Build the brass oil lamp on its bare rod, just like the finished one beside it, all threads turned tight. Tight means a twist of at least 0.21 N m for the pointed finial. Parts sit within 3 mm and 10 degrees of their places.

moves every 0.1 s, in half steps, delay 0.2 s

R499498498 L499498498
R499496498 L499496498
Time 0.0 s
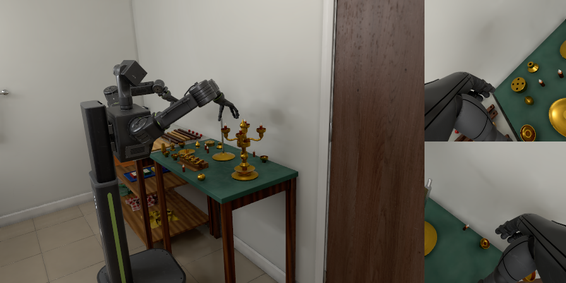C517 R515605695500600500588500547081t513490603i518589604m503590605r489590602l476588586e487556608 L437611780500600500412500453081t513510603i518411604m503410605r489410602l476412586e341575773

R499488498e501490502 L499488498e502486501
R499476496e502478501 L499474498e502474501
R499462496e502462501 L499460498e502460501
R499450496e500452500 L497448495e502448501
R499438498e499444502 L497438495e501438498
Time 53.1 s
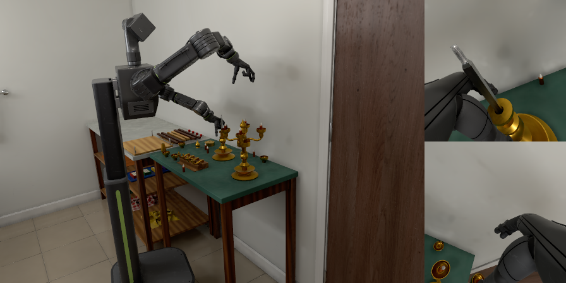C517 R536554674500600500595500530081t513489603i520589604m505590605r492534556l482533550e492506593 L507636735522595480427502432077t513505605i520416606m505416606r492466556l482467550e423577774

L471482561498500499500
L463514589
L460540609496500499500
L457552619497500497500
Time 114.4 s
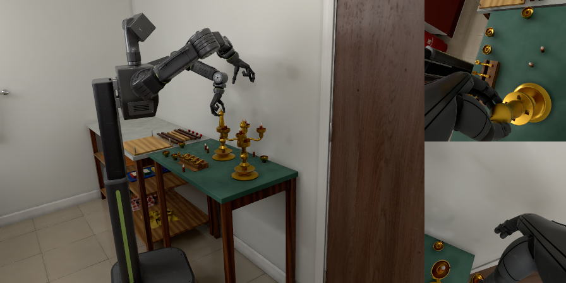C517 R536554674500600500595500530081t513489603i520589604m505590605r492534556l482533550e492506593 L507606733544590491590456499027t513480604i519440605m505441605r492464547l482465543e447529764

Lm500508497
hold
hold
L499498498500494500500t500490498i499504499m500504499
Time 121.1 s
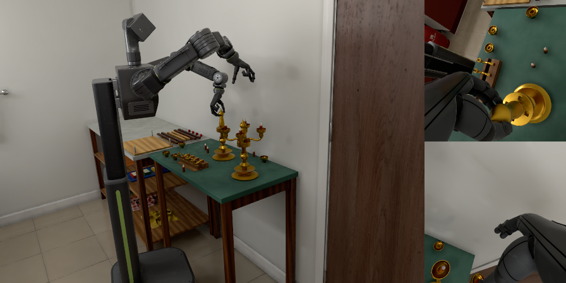C517 R536554674500600500595500530081t513489603i520589604m505590605r492534556l482533550e492506593 L507606733544590497590457509026t515480605i520441605m505442605r491464547l482465543e447530764

L500498494501422498500t500501500i500498500m500498499
L500498492500416500500t500502500i500497500m500497500e499490498
L500498492500414500500t500503500i499496500m500497500e501490496
L500500492500416500500m500497500e501490496
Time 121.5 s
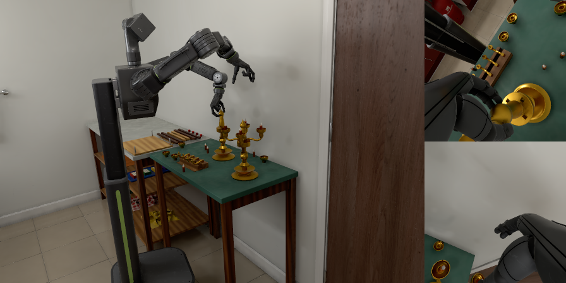C517 R536554674500600500595500530081t513489603i520589604m505590605r492534556l482533550e492506593 L507606733543590512581456538032t515483604i520438605m505439605r491464547l482465543e447530764

L500498494500420500500t499502500i500499500m500498500r500501502l500501502e501494498
L501498496500428500500t498501500r500501503l500501503
L499498498500448500500l501502503
Lr500501505l501501504
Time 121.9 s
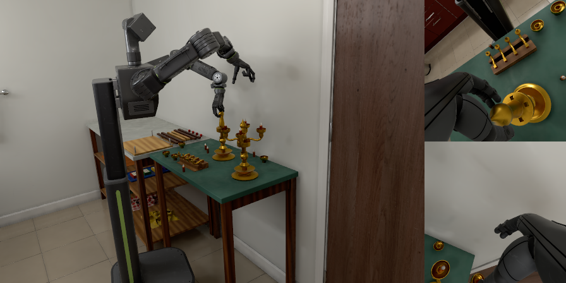C517 R536554674500600500595500530081t513489603i520589604m505590605r492534556l482533550e492505593 L507606733532590530555456571037t515485605i520435605m505436605r491465548l481466544e447528764

Lt499500500
Lr500501504l500500503
Lr500500502
hold
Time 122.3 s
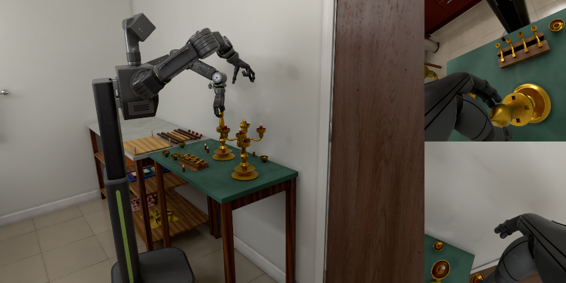C517 R536554674500600500595500530081t513489603i520589604m505590605r492534556l482533550e492505593 L507606733527590535542456580037t513486605i520436605m505436605r491466553l482467548e447527764

Lt500495500i500505500m500505500r500500501
L498500499500502500500l501500501
Lt500495500i500505500m500505500
L498498499500504500500t500499500m500505500
Lt500496499m500502499
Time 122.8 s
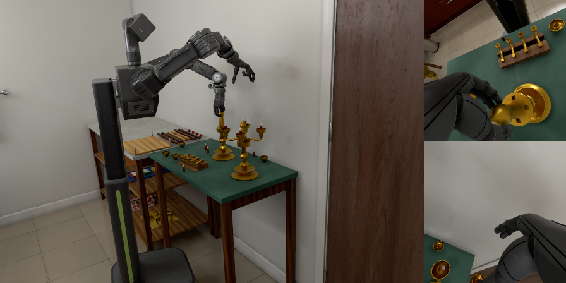C517 R536554674500600500595500530081t513489603i520589604m505590605r492534556l482533550e492505593 L507606733527590535542456580030t513482605i520439605m505440605r491466555l482467550e447527764

L498498499501504498500t500488497i499506499m500505498r500500498l500500498
L498500499501512498500t501480495i499510498m500508497
L496500499500526500500t501480494i499510497m500509497r500500497
L496500501500548500500t501479494i499511497m500510497l501500498
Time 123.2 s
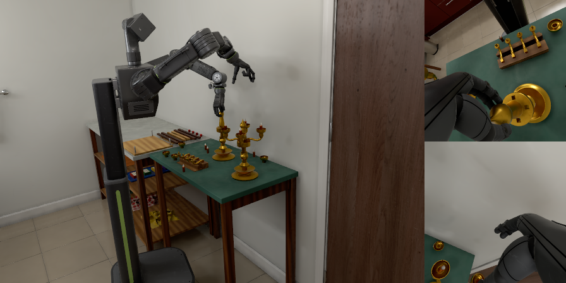C517 R536554674500600500595500530081t513489603i520589604m505590605r492534556l482533550e492506593 L507606733528590535544456579028t513481604i520440606m505441605r491466555l482467549e447527764

L495500503500568500500r500500498
L495500505500580500500r500500498l501500498
L495500505500582500500t498480494r500500498l500500498e505508497
L495500505500578500500
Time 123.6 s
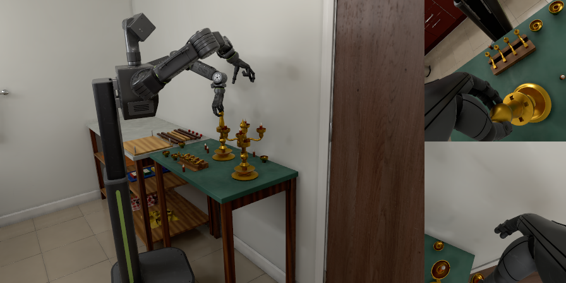C517 R536554674500600500595500530081t513489603i520589604m505590605r492534556l482533550e492505593 L507606733535590527560456567025t516480604i520442605m505442605r491467552l483467547e446529765

L496500505502574501500t495480494r500500498l500500498
L496500505502568501500
L497500503502562501500t493480494r500499498l500499498
L497500503500550500500
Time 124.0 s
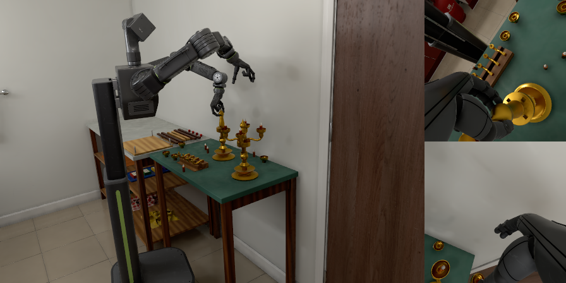C517 R536554673500600500595500530081t513489603i520589604m505590605r492534556l482533550e492506593 L507606733544590507584456531024t518479604i520442605m505443605r492467550l482467545e447530765

hold
Lt491480493r500499499l500499499
L498500499502506501500
hold
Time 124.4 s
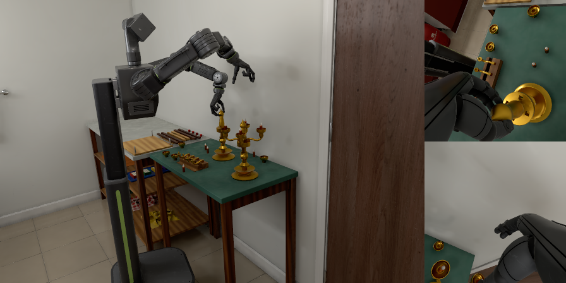C517 R536554674500600500595500530081t513489603i520589604m505590605r492534556l482533550e492506593 L507606733544590496590456509024t518479604i520442605m505443605r492466548l482466543e447531765

Lt490481493r500499499
Lt493486496i499508498m500506498
L498500499501496498500t497495499i500503499m500502499
L499500498501486498500t500501500i500499500m500499500r500501501e505498495
L499500496501462498500t500501500i500499500m500498500
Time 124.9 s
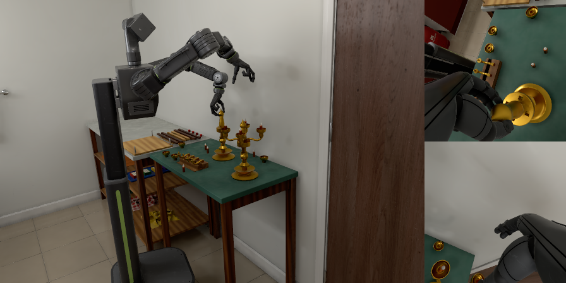C517 R536554674500600500595500530081t513489603i520589604m505590605r492534556l482533550e492506593 L507606733544590496590457508024t518479604i520442605m505443605r492465547l482465543e447531765

L500500494500436500500t500501500i500498500m500498500e504492495
L500500492500410500500t500502500i500497500m500498500
L500500492500396500500t500504500i500496500m500496500
L500498492500400500500i500496500e501494498
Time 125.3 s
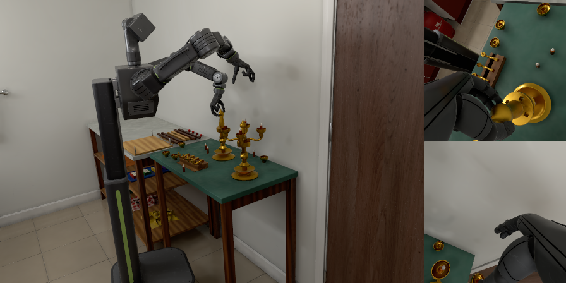C517 R536554674500600500595500530081t513489603i520589604m505590605r492534556l482533550e492506593 L507606733544590504587456523029t518481604i520440605m505441605r492465548l482465543e447531765

L500498494500414500500t500502500i500498500e501494498
L499498496500444500500t498501500i500501500m500499500r500500502l500500502
Lt496501500i500501500m501499500r500501503l500501503
Lr500501503l500502505
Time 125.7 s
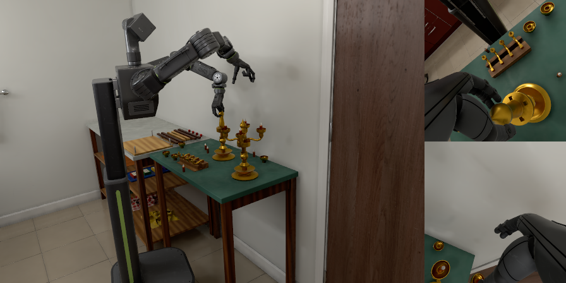C517 R536554674500600500595500530081t513489603i520589604m505590605r492534556l482533550e492506593 L507606733535590527561456566036t518485604i520435605m505437605r492466548l482465543e447529765

Lt497500500r500500505l500501503
Lt498500500r500500504l500500503
Ll501500501
Lt499495500i500504500m500504500r500500502l501500503
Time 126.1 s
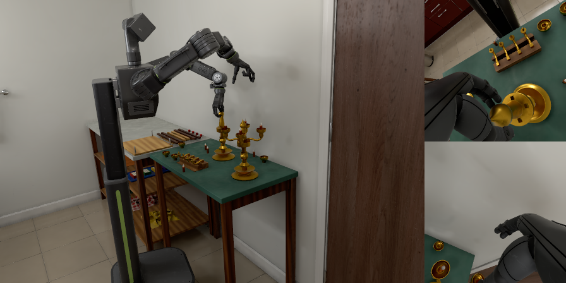C517 R536554674500600500595500530081t513489603i520589604m505590605r492534556l482533550e492506593 L507606733531590531553456573037t514485604i520436605m505436605r492466552l481467547e446529765

hold
Li500504500m500504500
L498498499500502500500t500501500i500504500m500504500
L498498499500504500500i500499500m500504500
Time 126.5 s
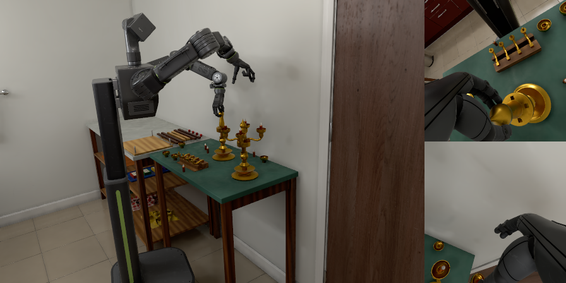C517 R536554674500600500595500530081t513489603i520589604m505590605r492534556l482533550e492506593 L507606733532590531553456573030t513482604i520440605m505440605r492466556l482467550e446529765

Lt500494499i499502500m500502500l500500499
L498500499500512500500t501482496i499507498m499507497r500500498l500500498
L498500501500524500500t502478494i499510497m499509496
L496500501500536500500t501480495i499510498r500500497l501500498
L496500501500540500500t501480494i499511498m500509497l501500498e503502497
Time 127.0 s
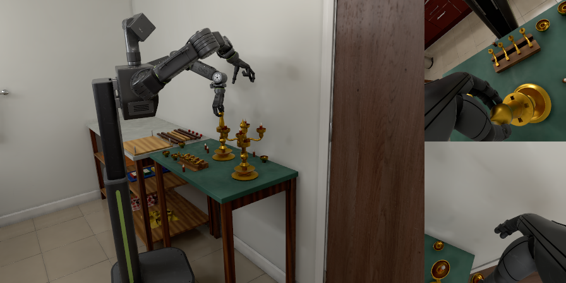C517 R536554673500600500595500530081t513489603i520589604m505590605r492534556l482533550e492506593 L507606733532590530555456571027t513481604i520441605m505441605r492466555l482467550e446529765

L495500503501546498500t500477493i499512497m500510497r500500498
L495500503500554500500t499474491i499514496m500511496r500500498l500500498
L495500505500560500500t498472490i498516496r500500498l500500498
L495500505500562500500r500500498
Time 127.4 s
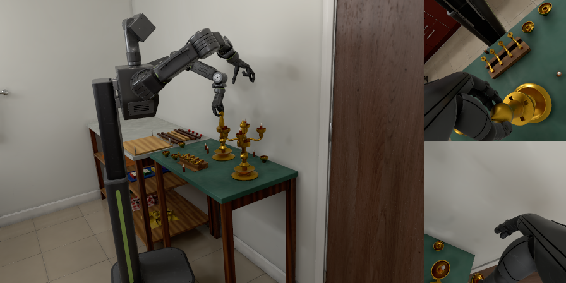C517 R536554673500600500595500530081t513489603i520589604m505590605r492534556l482533550e492506593 L507606732538590522568456558025t516480604i520441605m504443604r492466552l483467547e447530765

L494500507500560500500t495472489r500500498l500500498e505500495
L496500505502558501500i500517495r500500498e505502495
L496500505502546501500t493473489
hold
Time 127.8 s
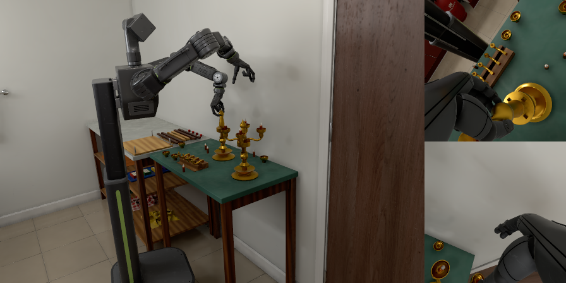C517 R536554673500600500595500530081t513489603i520589604m505590605r492534556l482533550e492506593 L507606733544590508584456533024t518479604i518440605m504444605r492467550l482467545e447531765

Lt492473489m501511495r499499499l500499499
hold
Lt491473489
hold
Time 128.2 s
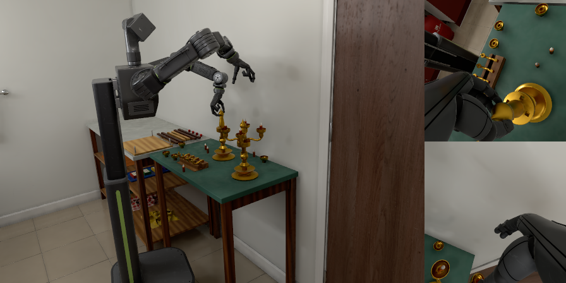C517 R536554673500600500595500530081t513489603i520589604m505590605r492534556l482533550e492506593 L507606733544590500589457516024t518479604i519440605m504444605r492466548l482466544e447531765

Lt496480494i499513497m501508497r500499499
Lt497493498i500504499m500503499r500499500
L495498503t500501500i500499500m500499500r500501500
L495494503i500499500r500501500
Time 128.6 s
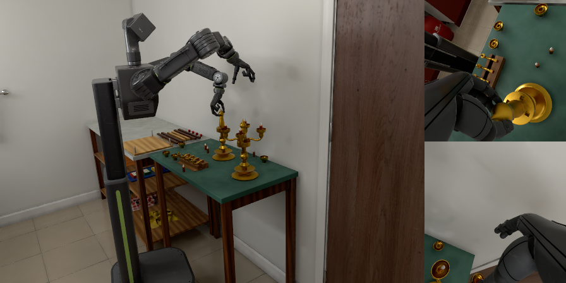C517 R536554673500600500595500530081t513489603i520589604m505590605r492534556l482533550e492506593 L507606733544590500589457516025t518479604i519440605m504444605r491466548l482466543e447531765

L491488502t499501500i500498500m500498500
L485476500t499501500i500498500m500498500e492474500
L479462501t499506500i500495500m500494500r500500501l500500501e488460499
L477456500t497508500i500494500m501492500l500502502e483458502
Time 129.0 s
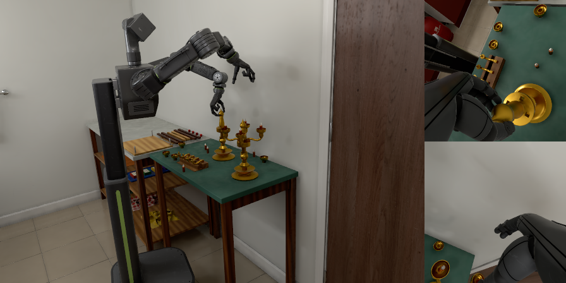C517 R536554674500600500595500530081t513489603i520589604m505590605r492534556l482533550e492506593 L507605733544590500589457515029t518481604i519438605m504442605r492466548l482466543e447531765

L476456498t496506500i501497500r500499504l500501504e482468504
L484470500t496502500r500500504
Lm501499500
L496494499500502500500l500500501
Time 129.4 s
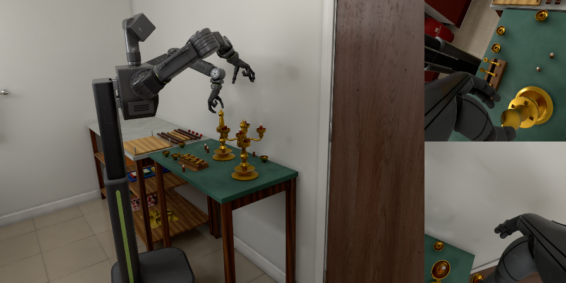C517 R536554674500600500595500530081t513489603i520589604m505590605r492534556l482533550e492506593 L503599733544590500589456515042t516488604i519433605m504434605r492466549l482467545e444524765

Lt499500500r500500502l500500501
Ll500500501
Lr500500502l501500501
L492498498498494499500t500495500i500505500m500505500r500500502l501500502
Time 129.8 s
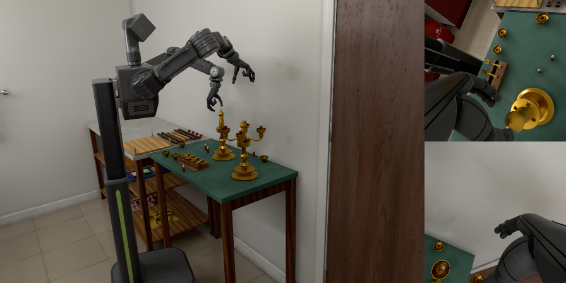C517 R536554674500600500595500530081t513489603i520589604m505590605r492534556l482533550e492506593 L503597733544590500589456515042t513488604i520433605m505434605r492466553l482467548e443523766

L486498496498486501500t500492499i499504499m500504499r500500501
L477496492495476503500t500498500i500502500m500502500r500500501
L470496488493466504500t500497500i500502500m500502500
L462498486490460506500t501488498i500507499m500507499r500500499l500500499
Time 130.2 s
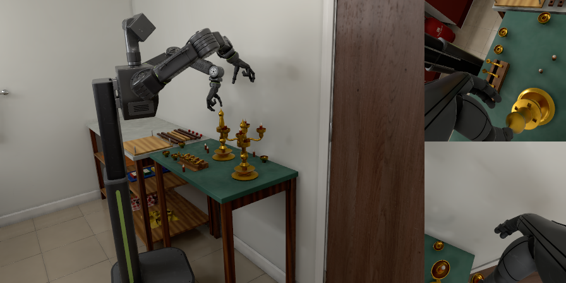C517 R536554674500600500595500530081t513489603i520589604m505590605r492534556l482533550e492506593 L502597733544590500588456517035t513485604i520437605m505437605r492466555l482467550e442523766

L461502483488458505500t500497500i500501500m500501500r499500500l500501500e479502517
L460506481486456505500t499502500i500499500r500500501e476502518
L461508477486456505500r500500501l500500501e474502518
L459512474485456502500e474508520
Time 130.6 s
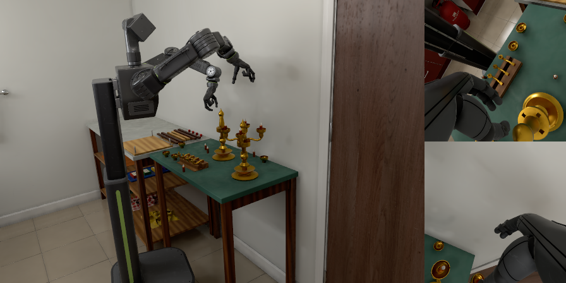C517 R536554674500600500595500530081t513489603i520589604m505590605r492534556l482533550e492506593 L497597731542591505584460537023t514476603i520441605m505441604r492466555l482467549e439523769

L460516472485456502500e471516523
L460518472484456500500e468526526
L460522472484456500500e465534528
L462526473484458498500
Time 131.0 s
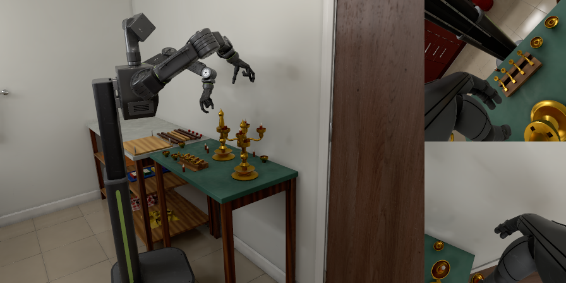C517 R536554674500600500595500530081t513489603i520589604m505590605r492534556l482533550e492505593 L490599727538592508572465560031t512482604i520438605m505438605r492466556l482467550e434524772

L460530472484458498500
L460532471485458496500e467536522
L460536471485456494500e465536522
L460540471485456494500e463542523
